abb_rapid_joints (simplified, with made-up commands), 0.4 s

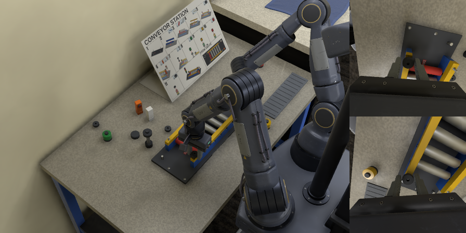R joints 5 35 18 116 -45 44 -73, 403 -155 88, 0 0 -100, 87 49 0, 31. L joints -45 43 -38 115 10 35 104, 398 115 87, -1 0 -100, 99 13 -1, 32. Torso joints 528. Base. Camera -188 850 1447, 43 -47 -77, -76 -65 -3
T_ROB_R: MoveAbsJ [5.1,34.5,17.6,115.8,-44.8,44.4,-73.2], v10, fine, tool0;
T_ROB_R: g_MoveTo 31.2;
T_ROB_L: MoveAbsJ [-45.2,43.0,-38.2,114.9,9.5,34.9,103.6], v10, fine, tool0;
T_ROB_L: g_MoveTo 31.8;
Set_torso [528.4];
Set_base [0.0,0.0,0.0];

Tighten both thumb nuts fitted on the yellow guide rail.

T_ROB_R: MoveAbsJ [13.3,36.8,28.0,115.7,-51.6,48.7,-119.8], v150, fine, tool0;
T_ROB_L: MoveAbsJ [-52.9,48.3,-49.4,115.0,25.6,37.3,141.5], v150, fine, tool0;
